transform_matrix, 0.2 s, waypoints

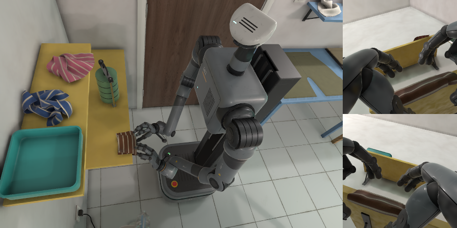R 406 -37 -14, 89 46 0, 0 0 100, 77, tips 17 0 123, 28 94 125, 6 94 125, -13 40 67. L 407 43 -13, 90 -44 0, 0 1 -100, 78, tips 17 1 123, 28 -94 125, 6 -94 124, -13 -40 67. Base. Camera 456 503 1026, -21 -53 -82, -97 18 14
right matrix: -0.465 0.001 0.886 0.406 0.886 0.000 0.465 -0.037 0.001 1.000 -0.001 -0.014; gripper: 0.077; thumb: 0.017 0.000 0.123; index: 0.028 0.094 0.125; middle: 0.006 0.094 0.125; ring: -0.013 0.040 0.067
left matrix: -0.440 0.003 0.898 0.407 -0.898 0.007 -0.440 0.043 -0.007 -1.000 0.000 -0.013; gripper: 0.078; thumb: 0.017 0.001 0.123; index: 0.028 -0.094 0.125; middle: 0.006 -0.094 0.124; ring: -0.013 -0.040 0.067
base: 0.000 0.000 0.000

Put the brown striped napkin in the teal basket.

right matrix: -0.464 0.002 0.886 0.415 0.886 0.001 0.464 -0.038 0.000 1.000 -0.003 -0.015; gripper: 0.078; ring: -0.013 0.041 0.067
left matrix: -0.440 0.002 0.898 0.416 -0.898 0.006 -0.440 0.043 -0.006 -1.000 -0.001 -0.014; middle: 0.006 -0.093 0.124
